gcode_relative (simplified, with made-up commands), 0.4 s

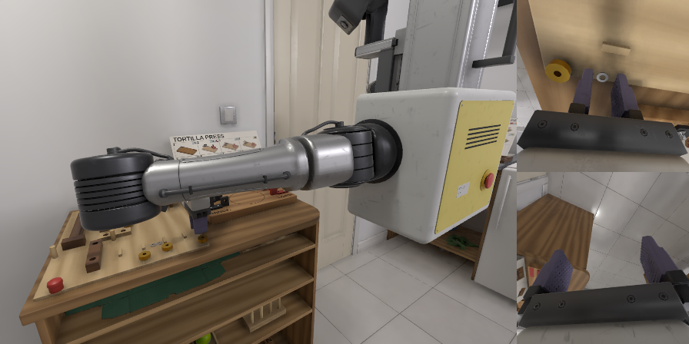R 388 -385 268, 0 0 -100, -82 -57 0, 94. L 390 425 31, -1 0 -100, 100 0 -1, 28. Base. Camera -252 589 367, 83 -49 -26, -51 -86 -2

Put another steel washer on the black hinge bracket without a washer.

T2 G91 G1 X-0.2 Y0.4 Z-10.0 A0.0 B0.0 C0.0 S24.6
